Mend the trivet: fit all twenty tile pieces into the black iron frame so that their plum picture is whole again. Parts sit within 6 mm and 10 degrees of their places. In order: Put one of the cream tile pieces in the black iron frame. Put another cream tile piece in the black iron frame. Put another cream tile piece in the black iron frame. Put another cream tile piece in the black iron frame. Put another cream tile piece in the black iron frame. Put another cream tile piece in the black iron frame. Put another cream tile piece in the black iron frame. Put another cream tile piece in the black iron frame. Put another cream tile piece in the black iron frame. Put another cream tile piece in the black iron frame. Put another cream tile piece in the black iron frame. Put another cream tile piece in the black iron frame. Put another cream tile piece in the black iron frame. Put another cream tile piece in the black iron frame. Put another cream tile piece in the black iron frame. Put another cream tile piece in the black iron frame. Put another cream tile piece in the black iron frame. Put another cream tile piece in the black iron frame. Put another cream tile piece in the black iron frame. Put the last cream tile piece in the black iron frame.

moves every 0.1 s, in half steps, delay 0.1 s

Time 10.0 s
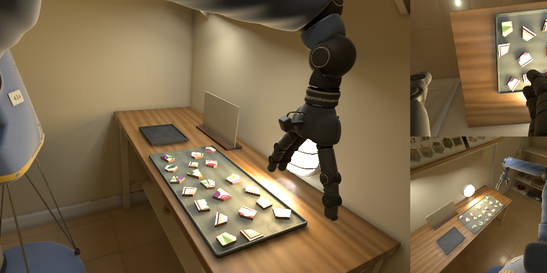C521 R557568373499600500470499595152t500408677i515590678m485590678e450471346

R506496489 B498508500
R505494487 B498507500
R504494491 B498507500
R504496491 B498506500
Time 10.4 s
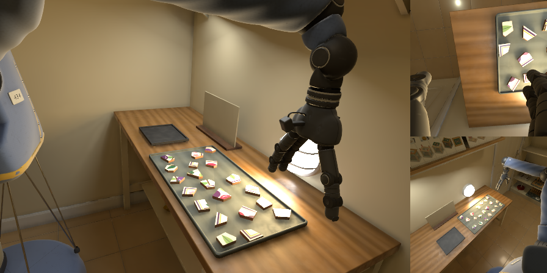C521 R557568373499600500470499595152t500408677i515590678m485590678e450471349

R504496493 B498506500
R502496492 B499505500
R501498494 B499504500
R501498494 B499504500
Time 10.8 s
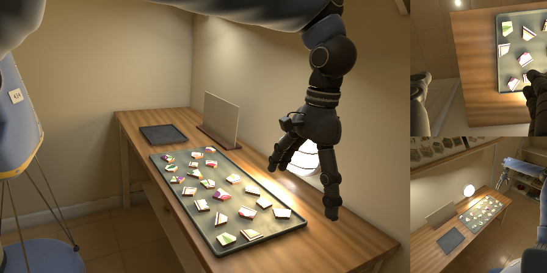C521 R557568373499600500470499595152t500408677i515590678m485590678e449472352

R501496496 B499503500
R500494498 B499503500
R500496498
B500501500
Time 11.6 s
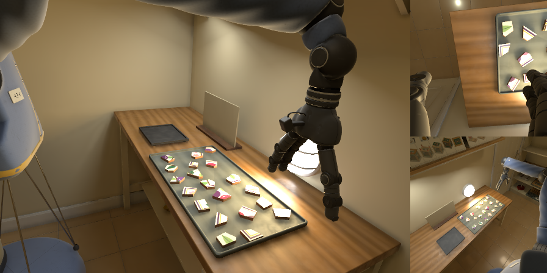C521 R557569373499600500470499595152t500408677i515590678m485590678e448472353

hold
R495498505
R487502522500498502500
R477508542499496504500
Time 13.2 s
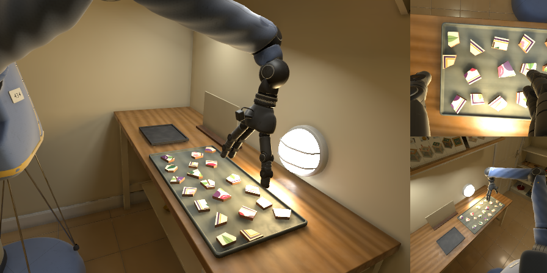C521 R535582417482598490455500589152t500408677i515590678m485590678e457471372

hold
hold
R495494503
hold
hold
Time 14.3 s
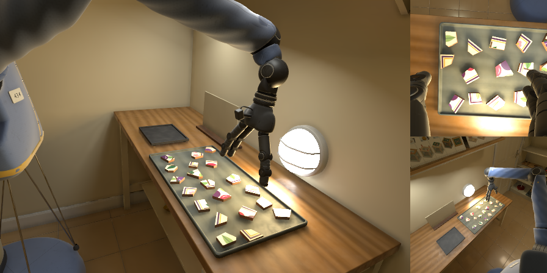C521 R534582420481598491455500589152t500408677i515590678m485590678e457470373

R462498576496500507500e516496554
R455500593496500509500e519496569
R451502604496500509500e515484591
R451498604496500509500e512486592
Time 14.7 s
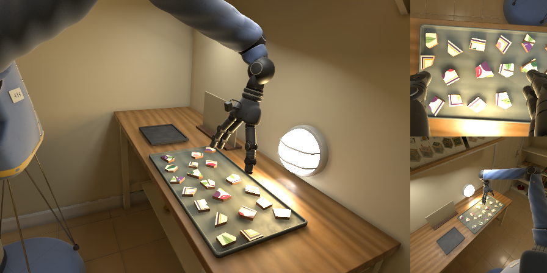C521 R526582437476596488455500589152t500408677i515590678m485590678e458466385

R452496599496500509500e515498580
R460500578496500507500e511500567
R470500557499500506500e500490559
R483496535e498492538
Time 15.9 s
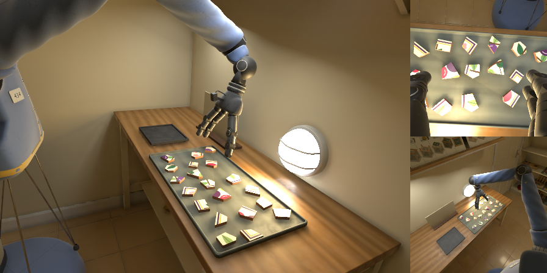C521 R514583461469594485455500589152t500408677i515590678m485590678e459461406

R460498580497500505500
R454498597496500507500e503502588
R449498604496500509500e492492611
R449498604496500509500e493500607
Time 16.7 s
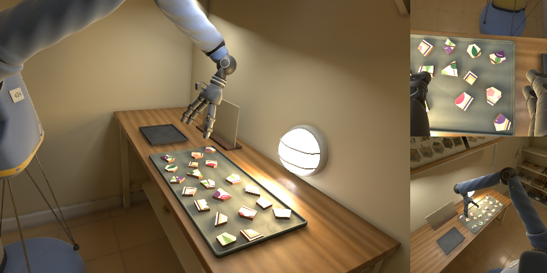C521 R496583497460589479454501589152t500408677i515590678m485590678e457461439

hold
hold
hold
hold
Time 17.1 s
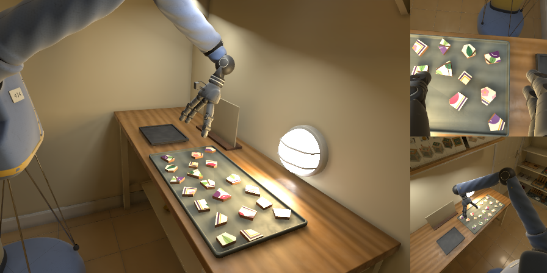C521 R496583499460589480454500589152t500408677i515590678m485590678e457461440

hold
hold
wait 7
R497504485t500504500i500496500m500496500
R497514465t500512500i500488500m500488500
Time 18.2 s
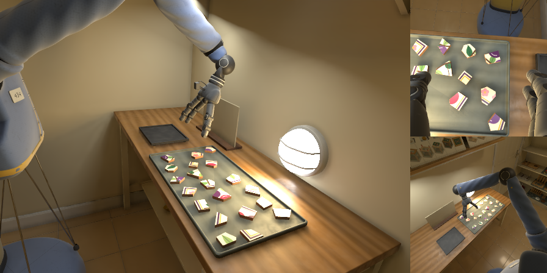C521 R496583498460589480454500589152t500409677i515589678m485589678e457461439

R496526440503498495500
R493532421507494487500t500510499i500490499m500490499
R492536407510490482500t500507499i500489499m500489499e505498371
R493540401513488478500t500507500i500489500m500489500
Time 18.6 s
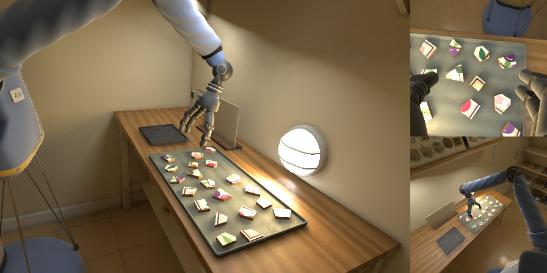C521 R495590484466592481452500587131t500422677i515576678m485576678e459461424

R492542398515486476500t500506500i500488500m500488500
R492542395515486474500t500507500i500487500m500487500e484510346
R493546393517486475500t500507500i500488500m500488500e477516347
R492546395517486477500t500508500i500488500m500488500e471524347
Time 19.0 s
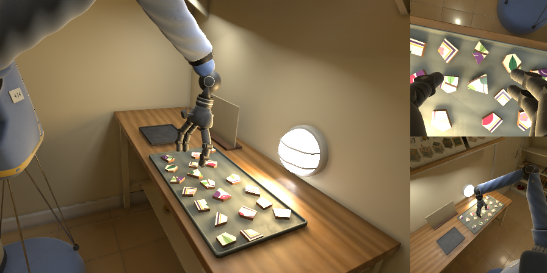C521 R495601459486599490442500581104t500432677i515558678m485558678e455462384

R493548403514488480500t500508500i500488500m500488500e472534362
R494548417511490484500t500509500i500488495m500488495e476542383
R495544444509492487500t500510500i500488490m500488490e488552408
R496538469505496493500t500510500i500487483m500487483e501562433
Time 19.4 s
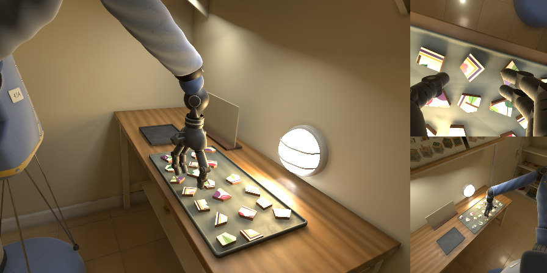C521 R495612441499600499435500576078t500442677i515543673m485543673e450470359

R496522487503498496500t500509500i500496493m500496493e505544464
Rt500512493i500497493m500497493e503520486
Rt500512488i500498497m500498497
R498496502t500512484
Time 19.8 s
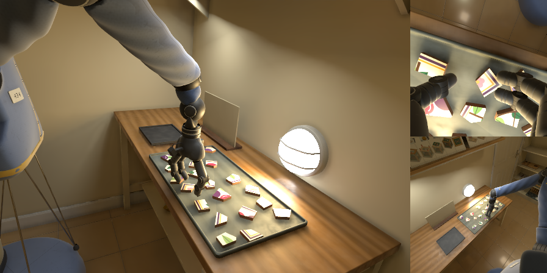C521 R495615440500600500434500576058t500455673i515536663m485536663e451475354

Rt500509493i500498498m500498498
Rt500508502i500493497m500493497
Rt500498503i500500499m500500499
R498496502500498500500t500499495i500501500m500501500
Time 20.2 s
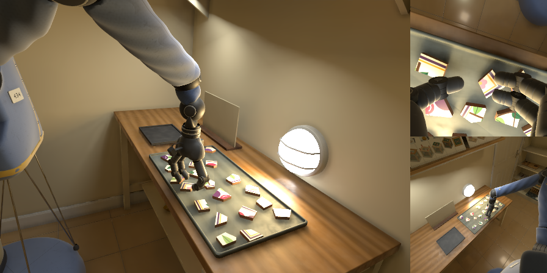C521 R495615439500600500435500576041t500466665i515530659m485530659e451475354

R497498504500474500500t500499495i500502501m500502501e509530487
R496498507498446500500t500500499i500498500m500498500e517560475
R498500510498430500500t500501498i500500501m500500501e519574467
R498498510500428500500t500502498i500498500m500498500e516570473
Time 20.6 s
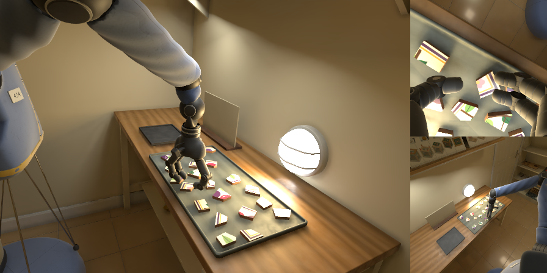C521 R494615440500600500417500556044t500465661i515532660m485532660e452481352

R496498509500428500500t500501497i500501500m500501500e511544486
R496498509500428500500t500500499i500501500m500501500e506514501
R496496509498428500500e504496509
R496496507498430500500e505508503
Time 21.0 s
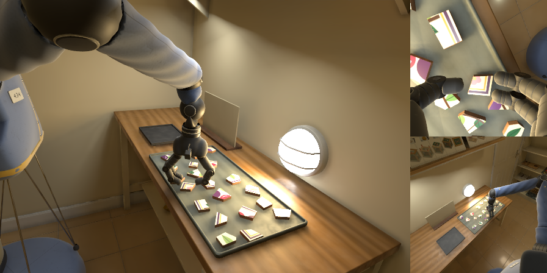C521 R494615442500600500400500499043t500466658i515532660m485532660e454489350

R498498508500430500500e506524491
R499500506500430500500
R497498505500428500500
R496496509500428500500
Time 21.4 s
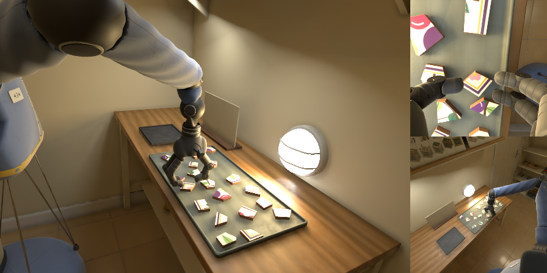C521 R494616443500600500411500454044t500466658i515532660m485532660e455491349

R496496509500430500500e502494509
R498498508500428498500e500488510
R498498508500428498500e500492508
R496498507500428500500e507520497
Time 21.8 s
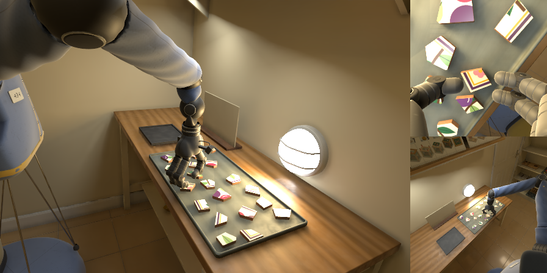C521 R494616445500600500447500415044t500466658i515532660m485532660e455489351

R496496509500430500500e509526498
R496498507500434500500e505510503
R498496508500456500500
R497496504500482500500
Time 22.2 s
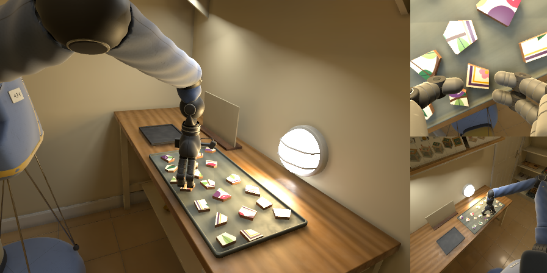C521 R494616446500600500494500400044t500466658i515532660m485532660e457491352

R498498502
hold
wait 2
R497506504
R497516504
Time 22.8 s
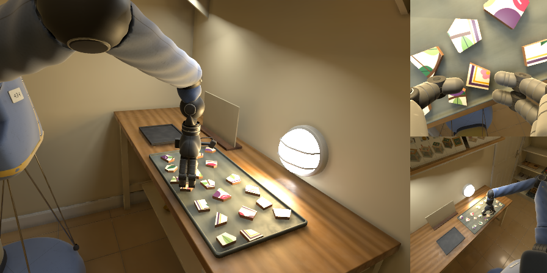C521 R494616447500600500498500400044t500466658i515532660m485532660e457491352

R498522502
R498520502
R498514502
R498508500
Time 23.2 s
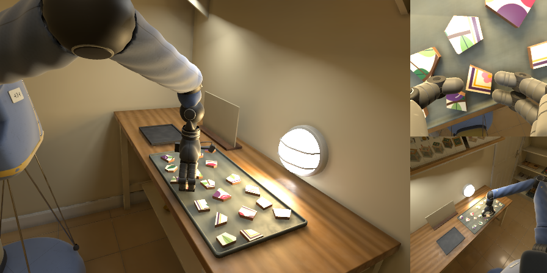C521 R494620447499600500498500400044t500466658i515532660m485532660e458493353

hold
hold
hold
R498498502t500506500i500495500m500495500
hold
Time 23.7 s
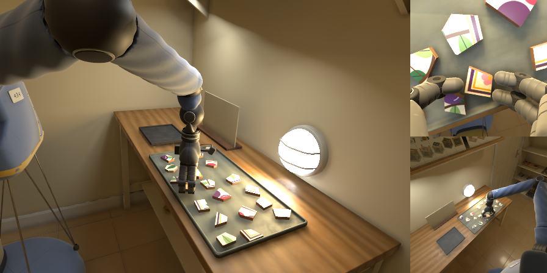C521 R494622447500600500498500400044t500466658i515532660m485532660e458494353

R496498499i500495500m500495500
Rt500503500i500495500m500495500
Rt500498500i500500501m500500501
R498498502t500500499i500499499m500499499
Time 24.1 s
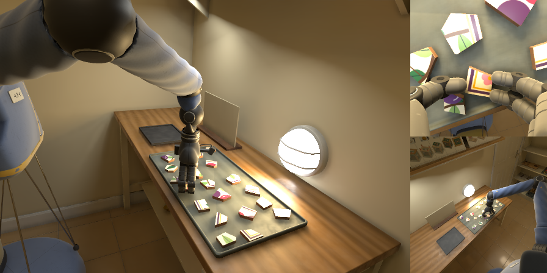C521 R494622446500600500498500400034t500471659i515527660m485528660e458494353

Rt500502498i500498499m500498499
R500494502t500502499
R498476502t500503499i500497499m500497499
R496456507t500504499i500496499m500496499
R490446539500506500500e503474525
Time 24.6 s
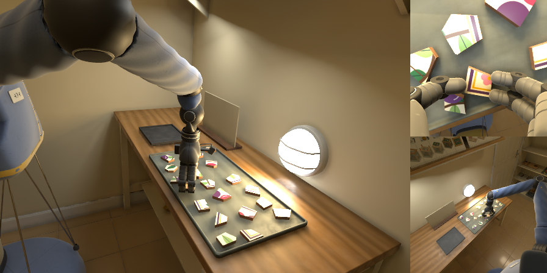C521 R494619447500600500498500400034t500470658i515527660m485527660e457492352

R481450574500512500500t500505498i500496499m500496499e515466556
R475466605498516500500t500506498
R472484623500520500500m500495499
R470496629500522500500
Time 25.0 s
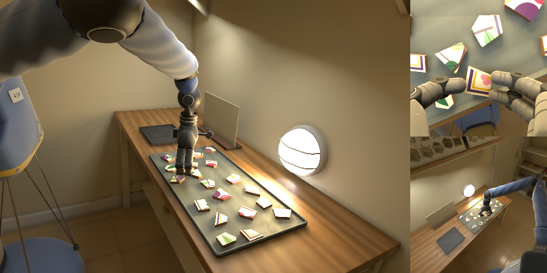C521 R490611464500600500488500401034t500470659i515527660m485527660e463486369

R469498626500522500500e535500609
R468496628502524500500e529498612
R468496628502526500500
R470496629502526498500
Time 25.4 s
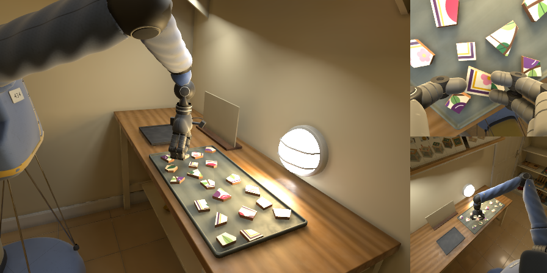C521 R484611487500600499473499404034t500471659i515527660m485527661e468485388

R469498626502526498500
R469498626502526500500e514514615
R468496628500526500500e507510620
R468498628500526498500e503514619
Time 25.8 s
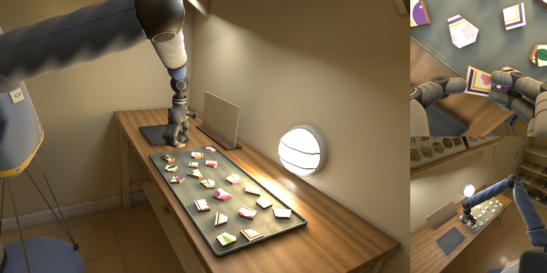C521 R478611518499600500453499412034t500471659i515527660m485527661e472487420

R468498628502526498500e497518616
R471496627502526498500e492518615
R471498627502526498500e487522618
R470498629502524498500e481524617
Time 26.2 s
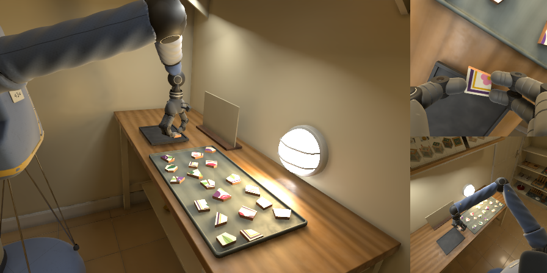C521 R471611545500600499436499423034t500471659i515527660m485527661e470491446

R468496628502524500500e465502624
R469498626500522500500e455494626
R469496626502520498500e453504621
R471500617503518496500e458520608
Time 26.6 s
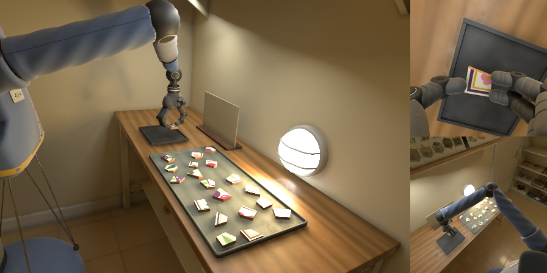C521 R466611570499600499425499434034t500471659i515527660m485527661e464490466

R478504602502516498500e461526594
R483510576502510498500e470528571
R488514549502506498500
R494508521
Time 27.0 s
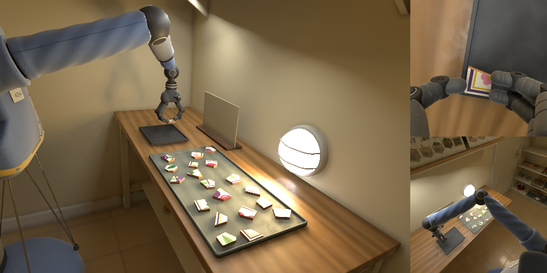C521 R461612591499600499418499443034t500471659i515527660m485527661e455494487

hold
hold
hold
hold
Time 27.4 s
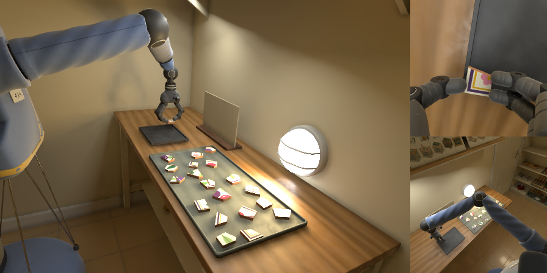C521 R460613594500600500417500444034t500471659i515527660m485527661e454496489

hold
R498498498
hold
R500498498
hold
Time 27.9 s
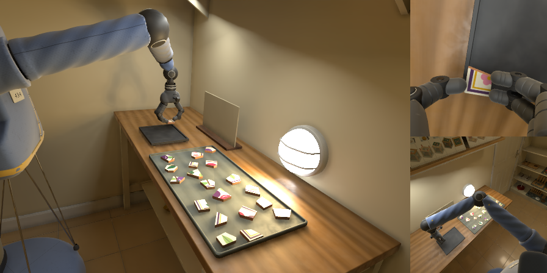C521 R460614594500600500417500444034t500471659i515527660m485527661e454496488

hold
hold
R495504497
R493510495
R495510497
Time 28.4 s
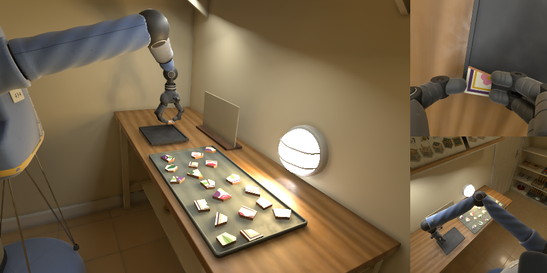C521 R460614594500600500417500444034t500471659i515527660m485527661e455496488

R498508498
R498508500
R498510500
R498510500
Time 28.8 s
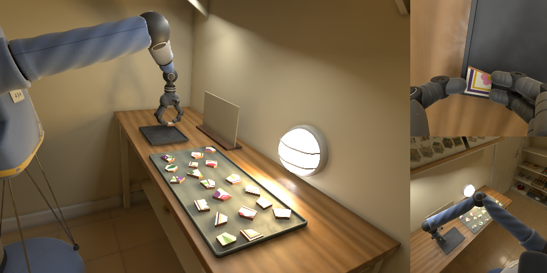C521 R459617593500600500417500444034t500471659i515527660m485527661e455498488

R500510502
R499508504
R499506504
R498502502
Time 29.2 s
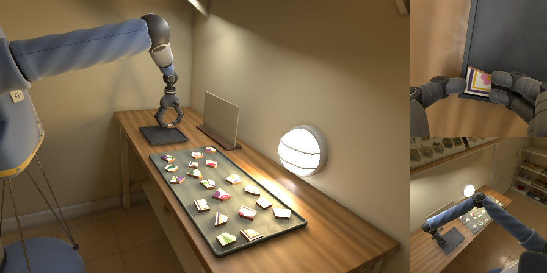C521 R460619594500600500417500444034t500471659i515527660m485527661e455499489

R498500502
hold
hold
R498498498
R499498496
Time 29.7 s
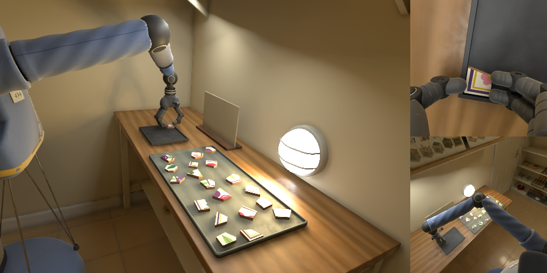C521 R460620594500600500417500444034t500471659i515527660m485527661e455500489

hold
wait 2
R498496500t500503499i500498500m500497499
Rt500501500i500499500m500499500
R500496500t500498500i500502500m500502500
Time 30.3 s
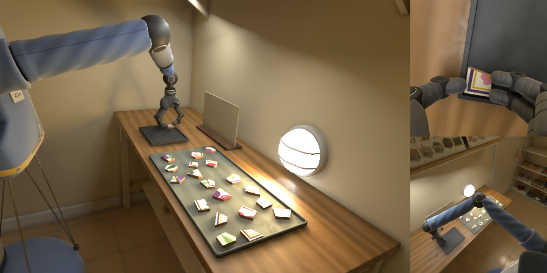C521 R460620594500600500417500444034t500471659i515527661m485527661e455500489

R500492500t500497500i500503500m500503500
R498476500
R500458492i500502500m500502500
R512452462
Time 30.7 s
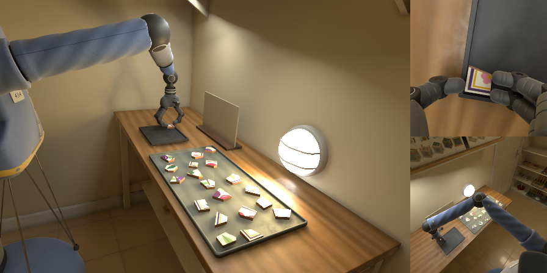C521 R460618594500600500417500444038t500468659i515529661m485529661e455499488

R527458428500502500500i500501499
R538472401m500500499
R543486388t500501499e540480400
R544496382t500501500
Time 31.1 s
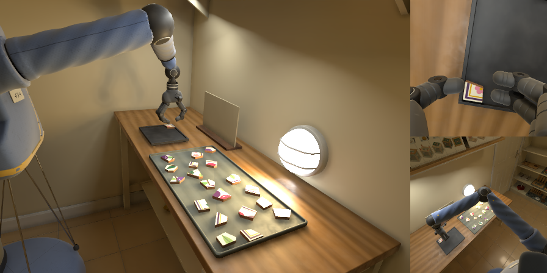C521 R465610580501600501417501445040t500467659i515530660m485530661e461492474

R544498380498502502500
R544498380
R544498382e525492397
R544498382e519492396
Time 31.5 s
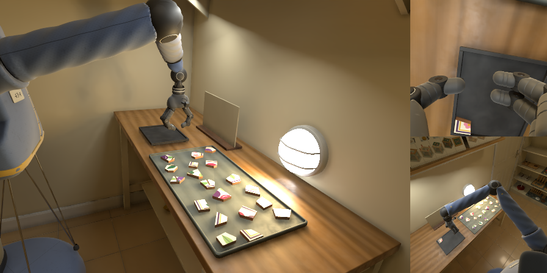C521 R475609555500600501416501445039t500468659i515530660m485530660e469490450

R544498382498502500500e515496395
R544498382e511498394
R543498384e508502398
R543496384e502500396
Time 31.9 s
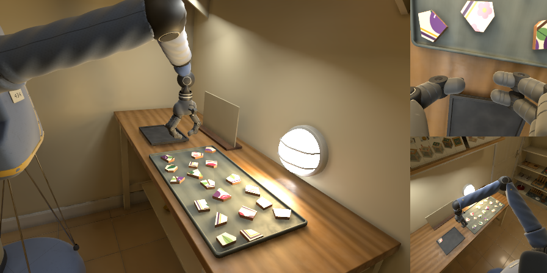C521 R485610529500600501416501446039t500468659i515530660m485530660e472487426

R546498383498502500500e498500400
R546496383e495502401
R544498382498502502500e491504402
R544498382e488508404
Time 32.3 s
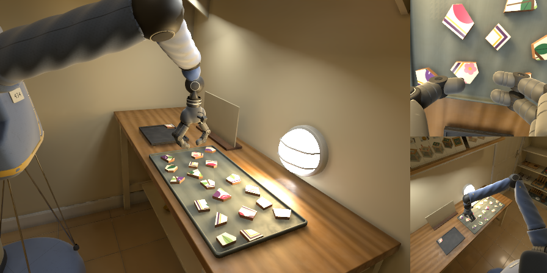C521 R495609504500600501416501447039t500468659i515530660m485530660e471487403

R543498384498502500500e484506407
R543496384e481504411
R544496382498502500500e479508412
R546496383e476508414
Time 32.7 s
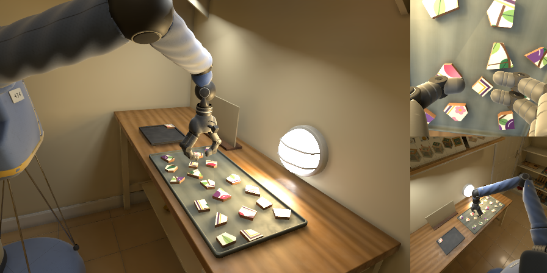C521 R505610478500600500415500447039t500468659i515530660m485530660e468488382

R544498382e475510420
R544498382498502500500e474512424
R544498382e473512429
R545496385e472512433
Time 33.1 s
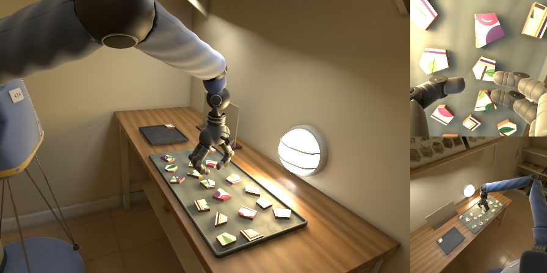C521 R515610453499600501414500448039t500468659i515530660m485530660e462489364

R543496384e473512440
R544496382498502500500e474512444
R544496382e476514448
R544498382498502498500e478514455
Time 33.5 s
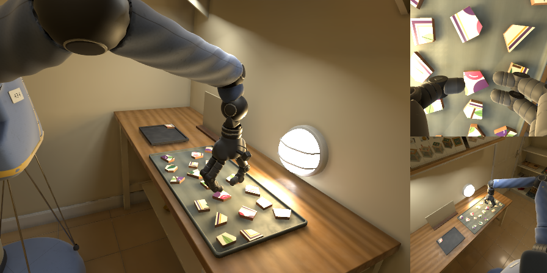C521 R527610424499600501414500449039t500468659i515530660m485530660e454492347

R543500384
R540502392
R535508405
R526520432
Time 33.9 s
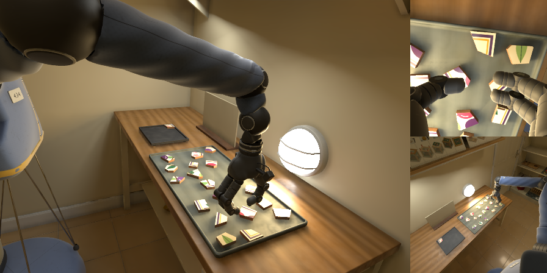C521 R535610403500600501414500450039t500468659i515530660m485530660e450494340

R514526458e504514499
R505516483e507508505
hold
hold
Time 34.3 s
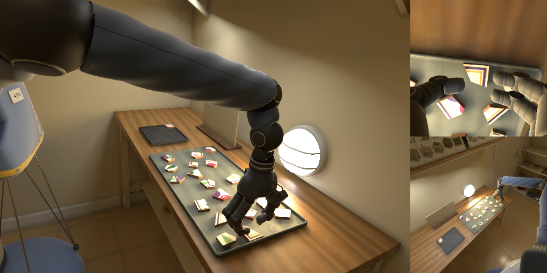C521 R540615392500600501414500450039t500468659i515530660m485530660e450496337

hold
R498498502
R497498504
hold
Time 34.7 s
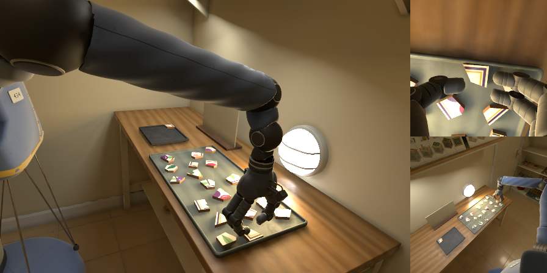C521 R540615392500600500414500450039t500468659i515530660m485530660e449496337

R497496504
hold
hold
hold
R497508504500502500500
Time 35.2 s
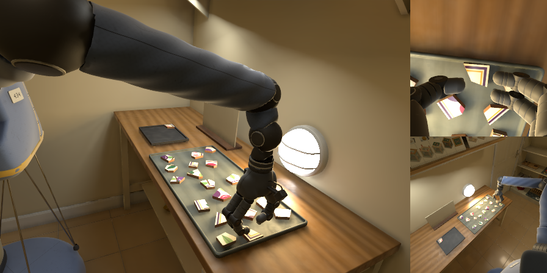C521 R539615392500600500414500450039t500468659i515530660m485530660e450497337

R497520505e512528502
R499526504e512536500
R500522502e509532498
R498514502e508526500
